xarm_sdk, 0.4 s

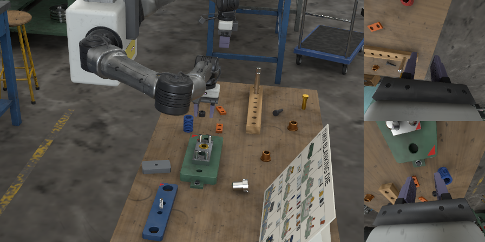R 394 -150 107, 0 0 -100, -100 0 0, 43. L 424 276 208, 0 0 -100, 0 100 0, 34. Base. Camera 547 -1825 1003, -12 87 -49, 99 15 3
right.set_servo_cartesian([393.6, -149.5, 107.0, 179.9, -0.1, -90.0])
right.set_gripper_position(388)
left.set_servo_cartesian([423.5, 276.4, 207.5, -179.9, -0.2, -180.0])
left.set_gripper_position(304)
base.move(0.0, 0.0, 0.0)

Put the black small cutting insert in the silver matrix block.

right.set_servo_cartesian([380.0, -50.6, 90.5, 179.8, 0.0, -90.0])
left.set_servo_cartesian([423.3, 276.7, 207.4, -179.8, -0.2, -180.0])
base.move(-0.1, 0.1, 0.0)
